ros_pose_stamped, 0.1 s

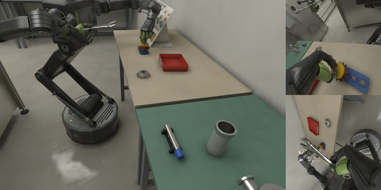R 330 -277 1103, -4 99 15, 31 15 -94, 1, tips 15 38 125, 24 54 126, 6 55 125, -10 43 55, -22 42 50. L 457 132 935, 0 1 -100, 12 99 1, 13, tips 15 -31 124, 24 -59 125, 7 -59 125, -10 -40 59, -21 -40 54. Base. Camera 793 -919 1325, -23 75 -61, 94 33 4
right_pose: {position: {x: 0.3296, y: -0.2773, z: 1.1030}, orientation: {x: -0.642, y: -0.117, z: -0.106, w: 0.751}}
right_gripper: {position: 0.0012}
right_thumb: {thumb_x: 0.0154, thumb_y: 0.0382, thumb_z: 0.1245}
right_index: {index_x: 0.0244, index_y: 0.0543, index_z: 0.1262}
right_middle: {middle_x: 0.0059, middle_y: 0.0545, middle_z: 0.1254}
right_ring: {ring_x: -0.0098, ring_y: 0.0432, ring_z: 0.0555}
right_little: {little_x: -0.0218, little_y: 0.0416, little_z: 0.0504}
left_pose: {position: {x: 0.4570, y: 0.1321, z: 0.9349}, orientation: {x: -0.061, y: -0.998, z: -0.003, w: 0.003}}
left_gripper: {position: 0.0129}
left_thumb: {thumb_x: 0.0150, thumb_y: -0.0311, thumb_z: 0.1240}
left_index: {index_x: 0.0243, index_y: -0.0586, index_z: 0.1250}
left_middle: {middle_x: 0.0067, middle_y: -0.0595, middle_z: 0.1251}
left_ring: {ring_x: -0.0098, ring_y: -0.0399, ring_z: 0.0594}
left_little: {little_x: -0.0212, little_y: -0.0398, little_z: 0.0538}
base: {forward: 0.0000, left: 0.0000, turn_left: 0.000}

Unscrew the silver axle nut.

right_pose: {position: {x: 0.3295, y: -0.2768, z: 1.1035}, orientation: {x: -0.642, y: -0.118, z: -0.107, w: 0.750}}
right_gripper: {position: 0.0000}
right_thumb: {thumb_x: 0.0179, thumb_y: 0.0501, thumb_z: 0.1205}
right_index: {index_x: 0.0213, index_y: 0.0428, index_z: 0.1221}
right_middle: {middle_x: 0.0056, middle_y: 0.0505, middle_z: 0.1234}
right_ring: {ring_x: -0.0103, ring_y: 0.0428, ring_z: 0.0558}
right_little: {little_x: -0.0215, little_y: 0.0416, little_z: 0.0509}
left_pose: {position: {x: 0.4575, y: 0.1322, z: 0.9351}, orientation: {x: 0.152, y: -0.988, z: 0.001, w: 0.002}}
left_gripper: {position: 0.0000}
left_thumb: {thumb_x: 0.0159, thumb_y: -0.0420, thumb_z: 0.1210}
left_index: {index_x: 0.0231, index_y: -0.0533, index_z: 0.1230}
left_middle: {middle_x: 0.0057, middle_y: -0.0525, middle_z: 0.1221}
left_ring: {ring_x: -0.0099, ring_y: -0.0410, ring_z: 0.0573}
left_little: {little_x: -0.0212, little_y: -0.0408, little_z: 0.0518}
base: {forward: 0.0001, left: -0.0001, turn_left: 0.000}
